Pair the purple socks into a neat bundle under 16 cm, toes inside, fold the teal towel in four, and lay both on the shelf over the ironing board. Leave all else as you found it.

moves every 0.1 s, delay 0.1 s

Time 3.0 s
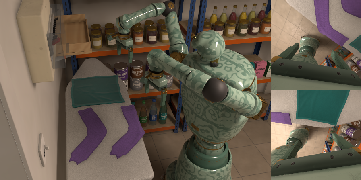C536 R484703609500600501444499583110e547642644 L524704512500600500443500582110e574653460

hold
R501498500 L501498500
R501493501e501493500 L501493501e502493502
R501487501e502486501 L501486501e505486504
R502481501e502480501 L502480501e506480505
R502477501e502477501 L502477500e507477506
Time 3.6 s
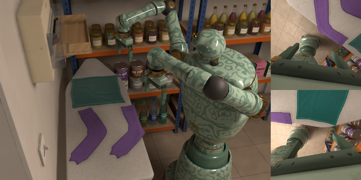C536 R484699609500600500444499583110e547637644 L524700512500600500443500582110e576648461

R501472500500500501500e502477502 L501473500500500501500e508474507
R501473500e500479503 L501473500e507475507
R501476500e500478502 L501476501e505477506
R500479500e499477500 L500479500e504479506
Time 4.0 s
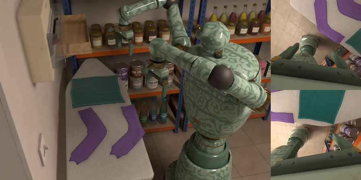C536 R485689609499600501444499583110e548627645 L524689512499600500443499582110e579638464

R500478500e499478501 L500478500e504479506
R500479500e500478500 L501480500e504479505
R501481500e499478500 L501481500e503480505
R501480500e499478501 L500479500e503480505
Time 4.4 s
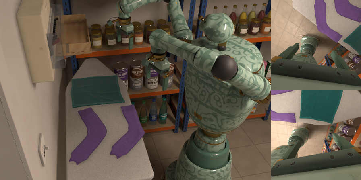C536 R485680609499600500444499583110e548618645 L524681512500600500443500582110e581629466

R500478500e499478502 L500478499e503479506
R500478500e499478501 L500478500e504478506
R500479500e499479501 L500479500e503479505
R500478500e499479501 L500478500e503479505
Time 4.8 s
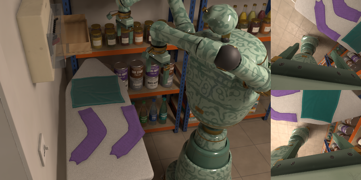C536 R485671609499600501444499583110e547609645 L524672512500600500443500582110e582620468

R500479499e498479501 L500479499e503479504
R500478499e498479501 L500479499e503479505
R500479500e499479501 L501479500e502480504
R500479500500500499500e499479501 L501479500500500499500e502480504
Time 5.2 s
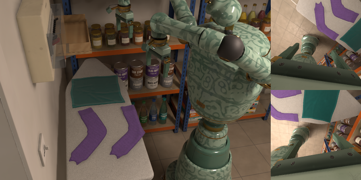C536 R484662609499600501444499583110e547600646 L524663512500600500443499582110e583612470

R500482500e498480501 L500482500e501481504
R500487500e497483502 L499487499e501484502
R500493500e498491502 L500493500e500491500
L500497500e501496500
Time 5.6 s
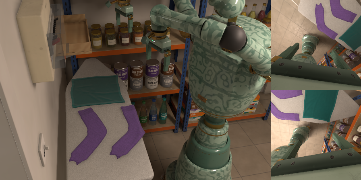C536 R484656609500600501444499583110e546593646 L524657512501600500443500582110e584605471

hold
hold
L501499500
hold
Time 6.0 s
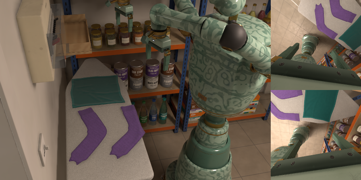C536 R484656609500600501444499583110e546593646 L523657512501600500443500582110e584605471

R502504495497496502460e499510511 L502501498504497499460
R505512486493490506460e497527526 L503505494512492497460
R509521476489483508460e496541535 L505511489520485495460
R513527468486477510470e495548534 L506515484526480492466
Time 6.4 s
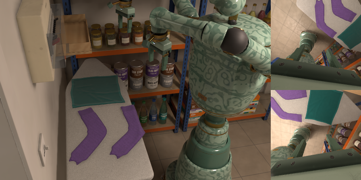C536 R486661604494599491433502575058e545603655 L525659510503599516434490575065e585610463

R517530462485475509500 L507518480530477490500
R521530460485475507500 L508520479531475489500
R524530461487477504500 L509522479530474488500
R525529462488479501500 L510523479529475486500
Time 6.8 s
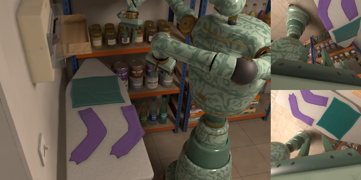C536 R493672590490595470413506549040e542618663 L527666502505585552413477545040e589624447

R526529463490480499500 L511523479529475485500
R527528465492481498500 L512524479528474485500
R528528466494483497500 L513524480527474485500
R529527466495484496500 L514524481527474484500
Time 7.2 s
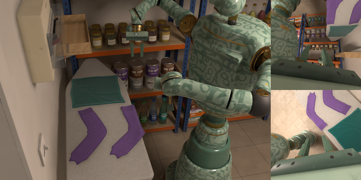C536 R505686573504590456403513519040e531635663 L532677493492553585400491496040e607651429

R529528467497485495500 L514523483527474484500
R528528468499486495500e468570472 L514523485527474483500
R528528468501487496500e471567464 L513521487527474483500
R528528467503488496500e474558458 L512518488526474483500
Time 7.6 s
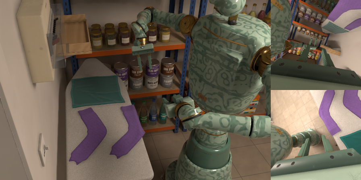C536 R516698559519588457402520498040e519662653 L538686486467523592411523462040e628667424

R527529467504490497500e479552454 L511516489526474484500
R526529468506491498500e482543452 L509513490526473484500
R526529469507493499500e486537450 L506510490526473484500
R526529468508495500500e488530449 L503508489526473484500
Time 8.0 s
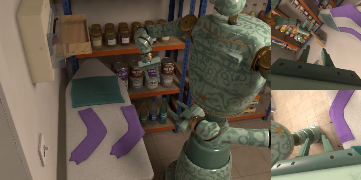C536 R528710545527591467404524487040e511680633 L541692482436502577439559448040e646676426

R525529468508497501500e492526448 L501508487526473485500
R525528467508499503500e495522448 L499507484526472485500
R525527467508502504500e499520448 L499508481526472484500
R526526467508505505500e502518448 L500510479526473484500
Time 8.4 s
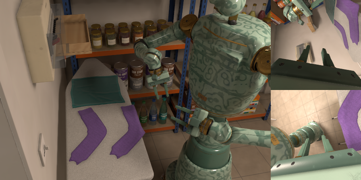C536 R538723531525595479403523488040e509690611 L541695475411496546475588459040e659685432

R526526467507507506500e506516449 L502513476525473484500
R526525467506510507500e510515449 L504516472525472484500
R526524467505514508500e514514451 L508520469525471483500
R526524467503517509500 L512524468524471483500
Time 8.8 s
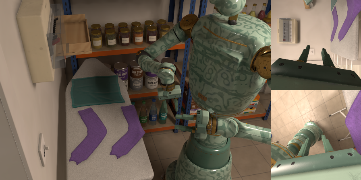C536 R549734518513598486401513504040e513697589 L544702464401510510509599490040e669702449

R527524466501521509500 L517527467524472482500
R527524466498525509500 L521531467524472482500
R524521470496525507500 L526533468524472481500
R519517477495522505500e526515479 L530534470524472481500
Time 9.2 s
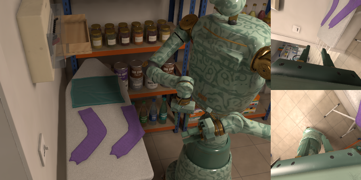C536 R559744504495599484406501535040e523702572 L553715451409537480530590532040e672712465

R511511486496516503500e519511489 L535535472524471481500
R504505494 L538536475524471481500
L541534477524472481500
R500500501 L545533479525472481500
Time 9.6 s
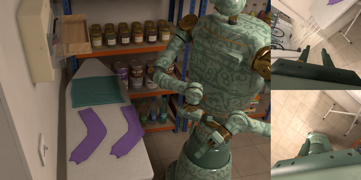C536 R562746500490598481412500548040e528704569 L569730441435569467531563572040e671717473

L547530481525471482500
L548528484525471483500
L548524485525471484500
L547520486526470486500
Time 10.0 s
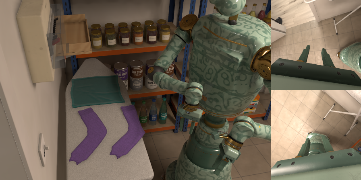C536 R562746500490598481412500548040e528704569 L589742434466591477507527596040e670717473

L541515488524473489500
L531510490519478492500
L519505494512485495500
L508502497
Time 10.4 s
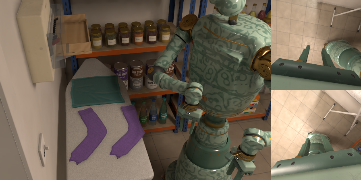C536 R562746500490598481412500548040e528704569 L603746430482598495478501598040e672714468

hold
hold
hold
L500499500 B501499498
B504498491
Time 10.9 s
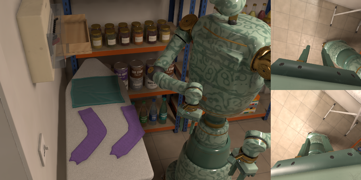C536 R562746500490598481412500548040e528704569 L603747430483598496477500597040e671714468

B509495482
B514492472
B519488463
B522486454
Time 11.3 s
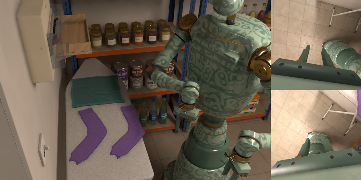C536 R555746503489598482415500553040e523704575 L591747431482598497483500598040e659714464

B525484447
B528482442
B530480438
B532479435
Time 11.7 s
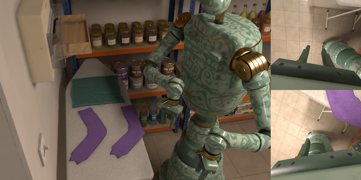C536 R534746513486598484424500565040e514704591 L559747436482598499498500600040e630714458

B532479433
B533479432
B532480434
B530481438
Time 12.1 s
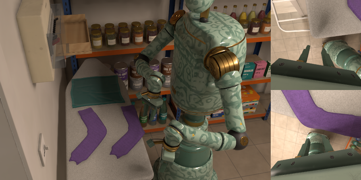C536 R512746530483598487438500579040e507704610 L521747450482598503518500598040e595714457

B528482442
B525484448
B521486456
B518489464
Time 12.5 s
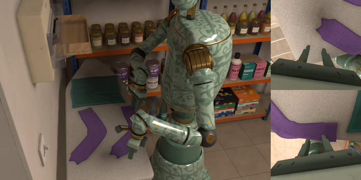C536 R496747548482598490452500588040e504704626 L492747467483598506533500594040e568714462

B514492472
B509495481
hold
hold
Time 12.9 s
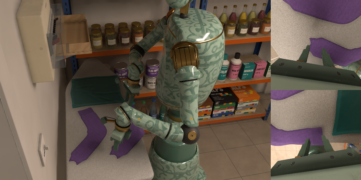C536 R489747556481598491458500591040e504704632 L480747476484598507540500592040e557714465

hold
hold
L499500501500500499500
hold
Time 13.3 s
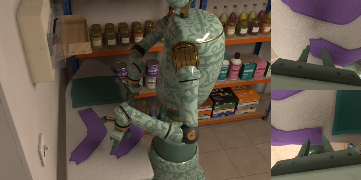C536 R490746556481598491458500591040e504704632 L481747476483598507540500592040e558714464

hold
hold
R500504500 L500503500
R499512501 L500512500
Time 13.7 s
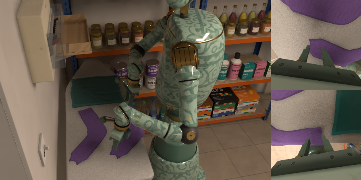C536 R490746556481598491458500591040e504705632 L480747476484599507540500592040e557714464

R499518501500499500500 L501518500500499500500
R499517500 L502518500
R498515500500499500500 L501514500
R499511500 L500511500
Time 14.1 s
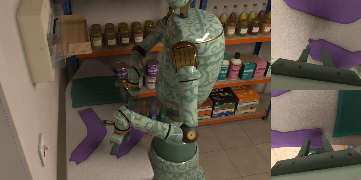C536 R489753556481598491457500591040e506707632 L481754476484599507539500592040e559716468

R499508500 L500508500
R500504500 L500505500500499500500
R500502500
L500503500
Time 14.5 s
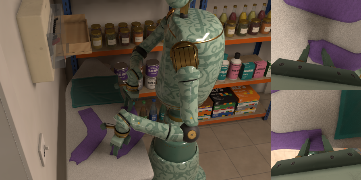C536 R489756556481598491457500590040e507707633 L481756476484598507538500592040e559717469

hold
L500502500
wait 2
R500502499 L500502501
R501502497 L501502503
R502502495500500500494 L502502505500500500494
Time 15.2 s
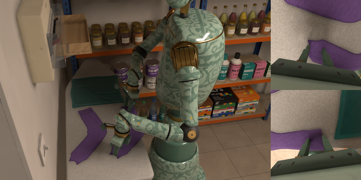C536 R489756556481598492457499590040e507707632 L481756476484599507538500592040e560717469

R503502494 L503502506
R503502494499500499494 L503502506500500500494
R503502494499500499500 L502502506
R504502494499500499494 L502502506500500500494
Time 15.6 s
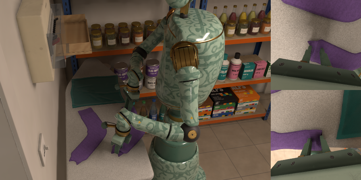C536 R489756554481598491457500590028e507708630 L481756478484598507538500592028e560717470

R504502494 L503502506
R503502495500500500494 L502502505500500500494
hold
R502502498500500500494 L501503502500500500495
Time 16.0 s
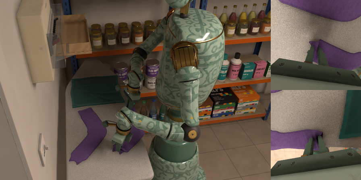C536 R490756552480598492457499590017e507708629 L482756480484598506538500592016e561717470

hold
R501502500499500499497 L501502501500500500497
hold
R501502500500500499497 L500502499500500500497
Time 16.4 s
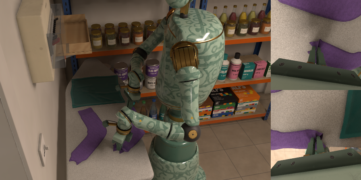C536 R490756552481598491457500590007e507708629 L482756480484598507538500592006e561717471

hold
L500503499
hold
R500503500500500500497 L500502499
